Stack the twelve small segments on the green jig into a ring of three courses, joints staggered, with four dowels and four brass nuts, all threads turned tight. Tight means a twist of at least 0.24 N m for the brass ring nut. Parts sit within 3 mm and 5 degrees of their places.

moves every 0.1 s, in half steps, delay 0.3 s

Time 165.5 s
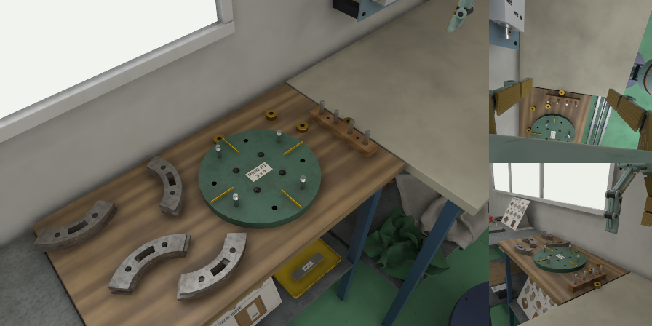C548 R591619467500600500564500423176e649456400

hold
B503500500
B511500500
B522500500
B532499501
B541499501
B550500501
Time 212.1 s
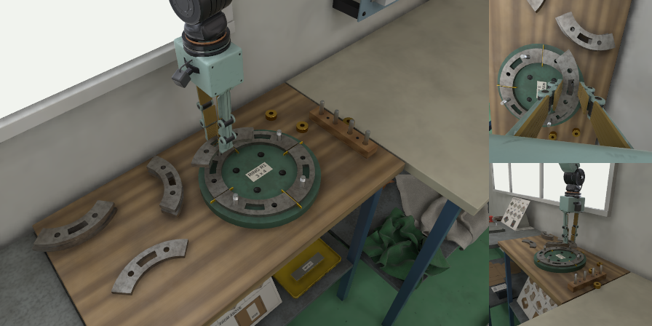C548 R482665426499600499437501578041e545495375

R501506504
R500502500
hold
hold
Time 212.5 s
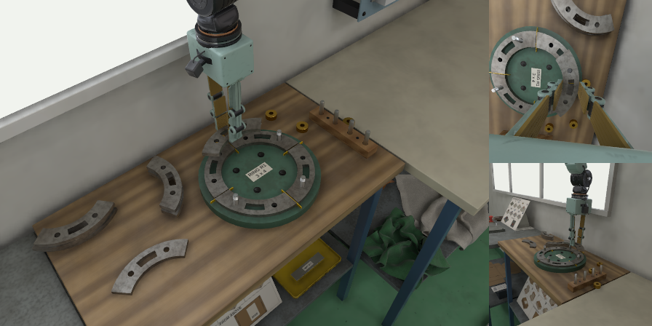C548 R485667432500600500437500578041e545496378

hold
R501502497
R501510497
R502520499
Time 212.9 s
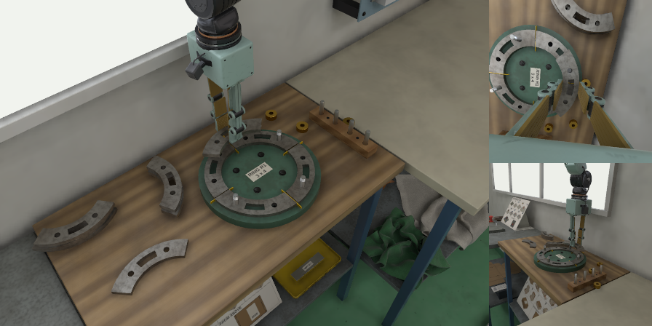C548 R485667432500600500437500578041e545496378

R500524500
R498524501
R500522500
R500516500
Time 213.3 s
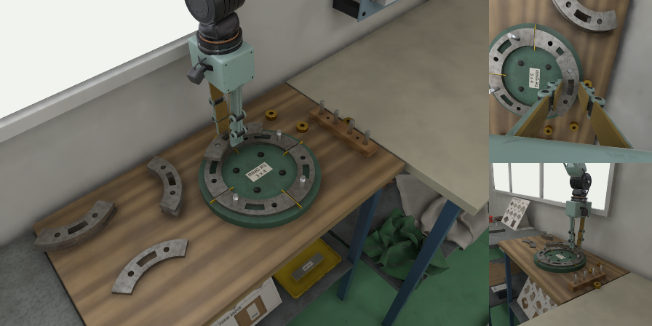C548 R485671432500600500437500578041e544499379

R500506500
R500500500
hold
hold
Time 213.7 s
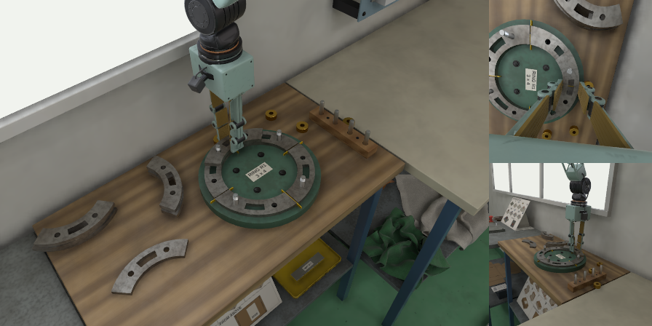C548 R485675432500600501437500578041e542501380

R500502500499500503517
hold
hold
R500500500500500500500
hold
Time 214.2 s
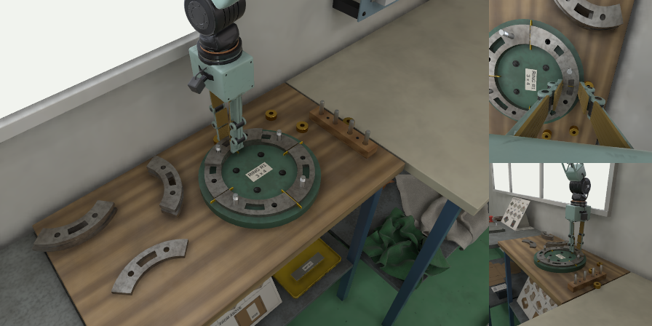C548 R485675432500600500437500578041e542501380

hold
hold
R500490500
R499476498
